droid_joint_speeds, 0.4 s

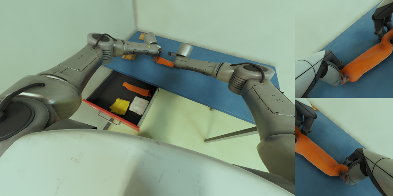R joints 70 26 -84 69 40 -61 84, 808 -70 151, 0 0 -100, 99 -16 0, 1, tips 18 46 132, 25 62 135, 6 64 136, -11 58 132. L joints 74 29 -89 59 62 -38 48, 847 113 151, -2 1 -100, -97 25 2, 0, tips 17 -41 135, 25 -58 136, 7 -56 137, -11 -52 132. Torso joints 794. Base. Head 14 60. Camera 123 16 728, 48 12 -87, 24 -97 0

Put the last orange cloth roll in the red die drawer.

[0.05, 0.04, -0.02, 0.08, 0.04, -0.03, 0.02, 1.00, 0.003, 0.000, 0.000, 0.001, -0.003, 0.000, 0.000, 0.000, 0.000, 0.000, 0.000, 0.000, 0.03, 0.04, 0.02, 0.06, 0.01, -0.04, 0.01, 1.00, 0.001, 0.000, -0.001, 0.000, 0.000, 0.000, 0.000, 0.000, 0.000, 0.000, 0.000, 0.000, -0.001, 0.000, 0.000, 0.000, 0.00, 0.00]
